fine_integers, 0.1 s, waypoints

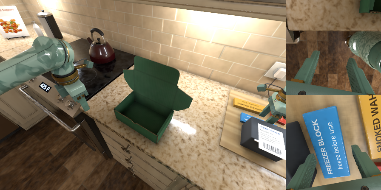R 432 -542 42, -8 5 -100, 84 -53 -10, 65. L 438 236 148, 1 0 -100, -71 -70 -1, 50. Base. Head 0 46. Camera 130 0 511, 70 0 -72, 0 -100 0
43155,-54222,4212,-26774,-14704,751,6451,43763,23577,14780,-28984,12070,-146,5012,0,0,0,8,7987

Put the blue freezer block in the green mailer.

43219,-53547,3404,-26775,-14699,754,6451,43789,23584,14720,-29009,12041,-123,5012,-22,-6,6,76,7996
